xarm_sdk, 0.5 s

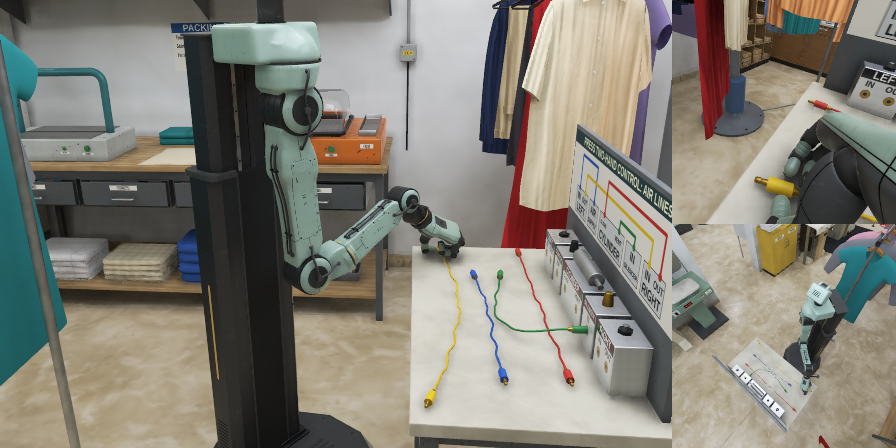R 170 501 0, -26 30 -92, 76 66 0, 14, tips 23 33 129, 24 79 130, 8 52 89, -13 49 80. Base. Camera 1097 -962 707, -64 69 -34, 74 67 -2
arm.set_servo_cartesian([169.5, 501.2, 0.1, -180.0, -23.6, 130.9])
arm.set_gripper_position(101)
arm.move_thumb(22.6, 32.7, 128.7)
arm.move_index(23.7, 78.9, 130.2)
arm.move_middle(8.3, 52.1, 89.5)
arm.move_ring(-13.2, 48.5, 79.7)
base.move(0.0, 0.0, 0.0)

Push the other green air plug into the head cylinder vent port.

arm.set_servo_cartesian([210.8, 488.7, 26.0, -180.1, -23.7, 128.1])
arm.set_gripper_position(99)
arm.move_thumb(22.5, 33.4, 128.6)
arm.move_index(23.6, 78.8, 130.2)
arm.move_middle(8.4, 52.1, 89.6)
arm.move_ring(-13.2, 48.6, 79.9)
base.move(0.1, 0.0, 0.0)
